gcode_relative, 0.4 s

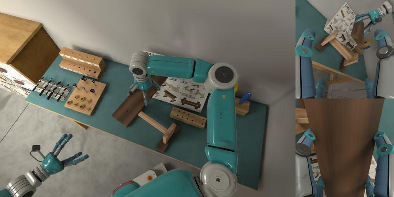R 487 -249 297, 0 0 -100, 94 -35 0, 123, tips 0 -70 123, 67 0 124, 0 67 124, -68 0 124. L 389 127 319, 35 -89 -29, 23 -22 95, 126, tips 0 73 123, 73 0 123, 0 -73 123, -73 0 123. Base. Camera 108 -120 1025, 41 -15 -90, -47 -88 -7

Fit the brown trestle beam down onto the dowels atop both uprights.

T1 G91 G1 X1.7 Y1.1 Z-0.8 A0.0 B0.0 C0.0 S108.7
T1 M100 (middle) -1.0 0.0 0.0
T2 G91 G1 X1.5 Y0.9 Z-0.6
M100 (base) -2.3 0.2 -3.1
